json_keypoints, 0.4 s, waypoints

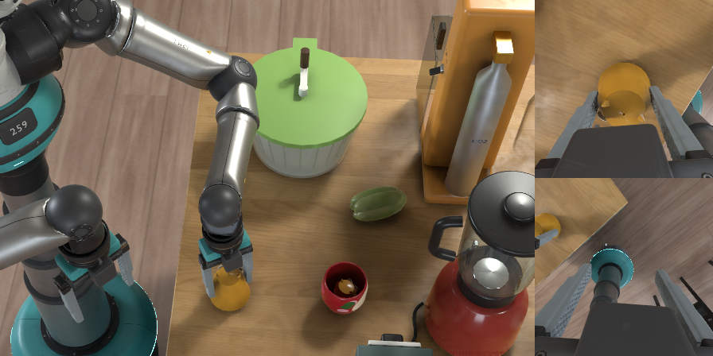R 397 -68 282, 0 0 -100, 0 -100 0, 80. L 403 163 41, 8 -3 -100, -29 -96 0, 62. Camera 995 -283 1418, -43 39 -82, 67 74 0
{"right": {"points": [397.1, -67.9, 402.4, 397.1, -17.9, 282.4, 397.1, -117.9, 282.4]}, "left": {"points": [393.5, 166.5, 161.0, 390.8, 124.1, 41.5, 414.8, 202.3, 41.3]}}

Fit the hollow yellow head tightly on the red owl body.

{"left": {"points": [393.6, 166.5, 166.9, 391.4, 126.0, 47.4, 414.2, 200.5, 47.2]}}
